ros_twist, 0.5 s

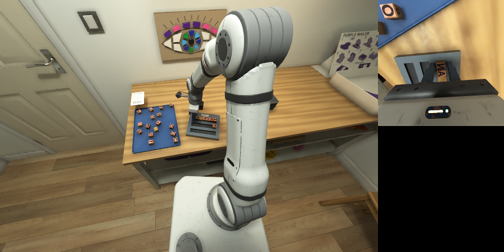R 497 138 36, 0 -1 -100, 99 -14 0, 32. Camera -3 153 620, 59 2 -80, 3 -100 0

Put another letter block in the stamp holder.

twist: {linear: {x: -0.019, y: 0.091, z: 0.077}, angular: {x: 0.00, y: 0.00, z: -0.21}}
gripper: {position: 0.032}
